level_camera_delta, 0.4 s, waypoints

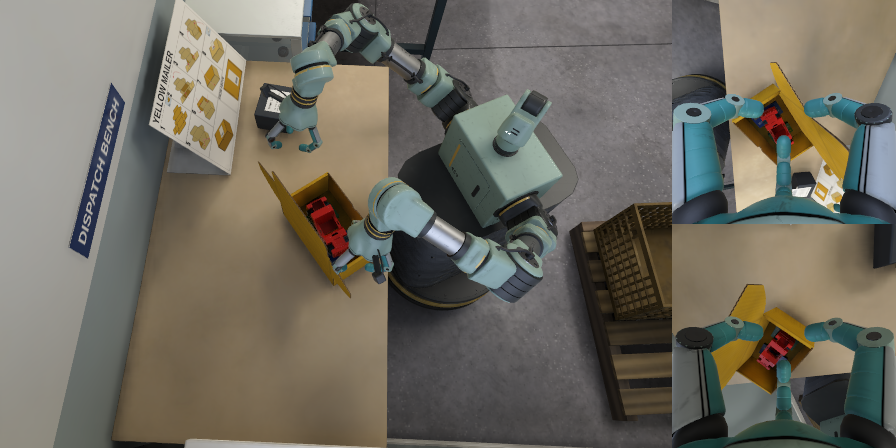R -102 1027 600, -26 95 -18, 79 32 52, 50, tips 0 -33 134, 28 17 134, -29 16 133. L 52 996 285, -26 95 -18, -77 -32 -55, 49, tips 0 33 134, 28 -16 134, -28 -17 133. Base. Camera 1278, 1 94 35, 100 -1 0

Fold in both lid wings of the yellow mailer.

R435511453500500500501t500500500i500500500m500500500 L483543472500500500501t500500500i500500500m500500500 B500500500
